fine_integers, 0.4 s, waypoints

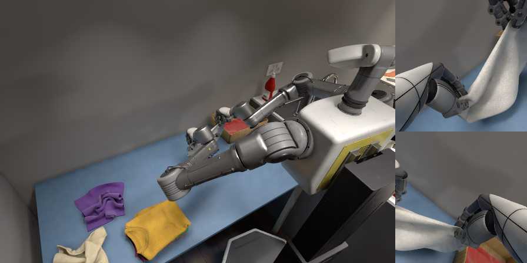R 627 94 209, 16 4 -99, 96 21 16, 0, tips 18 45 132, 25 62 135, 6 62 135, -11 56 131. L 589 272 146, 14 0 -99, -99 -3 -14, 7, tips 17 -42 133, 25 -65 135, 7 -65 135, -11 -59 132. Base. Camera -290 688 1081, 68 -33 -66, -40 -92 5
62737,9398,20853,19004,23642,1956,50,1785,4542,13248,2472,6225,13540,642,6198,13544,-1106,5576,13130,58920,27177,14551,-21770,21177,-1545,728,1712,-4152,13343,2475,-6470,13548,699,-6531,13542,-1102,-5896,13154,0,0,0

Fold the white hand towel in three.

60904,10198,15853,19092,23624,1757,0,1988,6452,12432,2234,4747,12939,654,5466,13180,-1109,5753,13132,57545,27777,9551,-22021,20937,-1524,0,1906,-6414,12443,2249,-4940,12953,632,-5650,13162,-1099,-5996,13134,15,-67,-3
